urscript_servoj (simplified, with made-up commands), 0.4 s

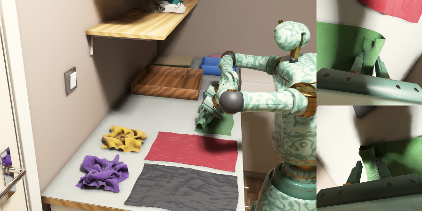R joints 104 27 -96 123 91 -111 47, 509 -73 28, 51 -3 -86, -86 5 -51, 39. L joints 110 28 -102 123 88 -98 37, 513 76 26, 50 -2 -86, 86 -4 50, 29. Torso joints 193. Base. Camera 466 1579 740, 16 -91 -39, -98 -19 3
right: servoj([1.8197, 0.4664, -1.6690, 2.1514, 1.5937, -1.9373, 0.8196])
right: rq_move(165)
left: servoj([1.9275, 0.4961, -1.7821, 2.1548, 1.5354, -1.7181, 0.6475])
left: rq_move(187)
set_torso([0.193])
set_base([0.000, 0.000, 0.0000])

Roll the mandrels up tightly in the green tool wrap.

right: servoj([1.8289, 0.4679, -1.6652, 2.1531, 1.6064, -1.9393, 0.8189])
right: rq_move(153)
set_base([0.000, 0.000, 0.0001])
